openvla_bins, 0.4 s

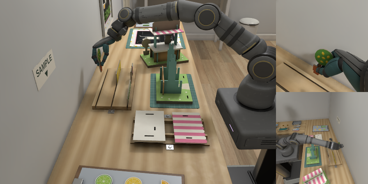R -154 -117 1001, -4 99 14, -100 -4 4, 0, tips 13 33 104, 18 45 105, 3 45 105. Base. Camera 1385, -1 -84 -55

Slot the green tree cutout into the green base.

128 128 128 128 128 128 0 128 128 128 128 128 128 128 128 128 98 95 128
